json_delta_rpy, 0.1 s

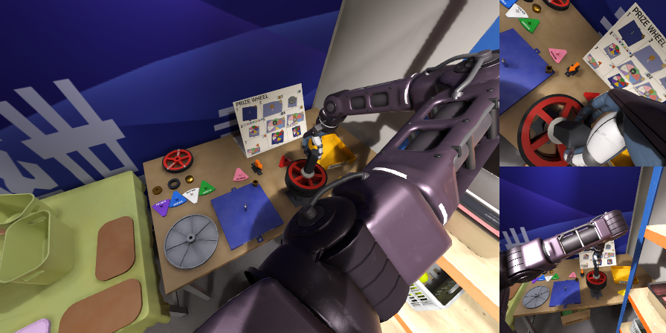R 239 -549 283, -40 13 -91, 87 -27 -42, 32, tips 12 13 105, 20 57 106, 5 59 105, -8 34 49, -18 33 45. Base. Head -48 50. Camera 101 -62 758, 43 -48 -77, -74 -67 0

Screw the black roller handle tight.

{"arm": {"position": {"x": -0.6, "y": -0.7, "z": 0.0}, "rotation": {"roll": 0.0, "pitch": 0.1, "yaw": -12.7}, "grip": 0.22}}
